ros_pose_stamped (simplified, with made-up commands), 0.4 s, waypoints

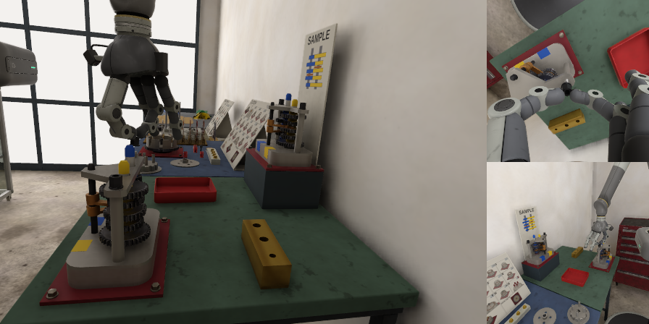R 374 -137 196, 1 1 -100, 65 76 2, 7, tips 0 -17 158, 30 98 175, 0 13 161, -30 97 175. Base. Camera 356 -711 300, 37 89 -25, 93 -37 8
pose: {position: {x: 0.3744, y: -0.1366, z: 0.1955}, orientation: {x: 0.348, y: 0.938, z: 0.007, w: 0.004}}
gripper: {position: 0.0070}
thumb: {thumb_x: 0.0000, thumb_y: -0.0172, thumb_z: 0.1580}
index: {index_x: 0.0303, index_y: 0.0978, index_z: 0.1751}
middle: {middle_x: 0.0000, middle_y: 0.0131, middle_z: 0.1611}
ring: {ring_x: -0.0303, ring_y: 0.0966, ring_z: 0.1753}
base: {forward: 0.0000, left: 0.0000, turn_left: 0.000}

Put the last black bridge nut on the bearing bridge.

pose: {position: {x: 0.3748, y: -0.1367, z: 0.1860}, orientation: {x: 0.348, y: 0.937, z: 0.007, w: 0.004}}
gripper: {position: 0.0000}
thumb: {thumb_x: 0.0000, thumb_y: -0.0142, thumb_z: 0.1560}
index: {index_x: 0.0303, index_y: 0.1018, index_z: 0.1723}
middle: {middle_x: 0.0000, middle_y: 0.0078, middle_z: 0.1585}
ring: {ring_x: -0.0303, ring_y: 0.1016, ring_z: 0.1731}
